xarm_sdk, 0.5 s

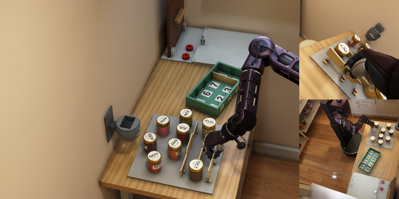R 427 10 82, 0 0 -100, 94 33 0, 1, tips 13 32 104, 18 47 105, 3 45 105, -11 42 102, -23 42 92. Base. Camera 37 1151 1417, 37 -66 -66, -89 -45 -4
arm.set_servo_cartesian([426.6, 10.3, 82.4, 179.9, -0.2, 109.5])
arm.set_gripper_position(16)
arm.move_thumb(13.0, 31.8, 104.2)
arm.move_index(17.7, 46.7, 105.3)
arm.move_middle(3.3, 45.1, 104.8)
arm.move_ring(-11.0, 41.6, 102.4)
arm.move_little(-23.5, 42.0, 91.6)
base.move(0.0, 0.0, 0.0)

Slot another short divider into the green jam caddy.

arm.set_servo_cartesian([423.0, -84.7, 111.9, 179.8, -0.3, 109.5])
arm.set_gripper_position(0)
arm.move_thumb(13.1, 35.6, 103.0)
arm.move_index(17.2, 44.4, 104.6)
arm.move_middle(3.3, 44.9, 104.7)
arm.move_ring(-10.8, 40.7, 102.1)
arm.move_little(-23.4, 42.0, 91.7)
base.move(-0.1, -0.2, 0.0)
